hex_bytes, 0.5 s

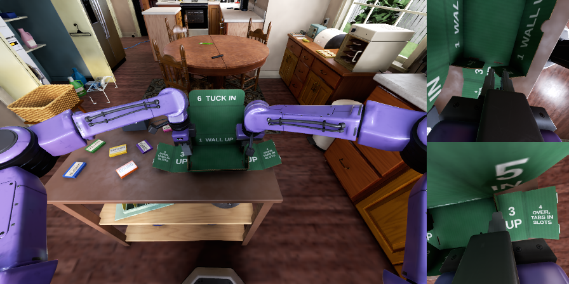R 128 475 463, -2 92 38, 100 0 4, 0. L -96 455 403, 9 100 1, 4 0 -100, 17. Base. Head 2 46. Camera 1351, 0 72 70, 100 0 0

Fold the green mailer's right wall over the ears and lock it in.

800800800800800800FFF7EA6828EB800800800CFD800800800800800
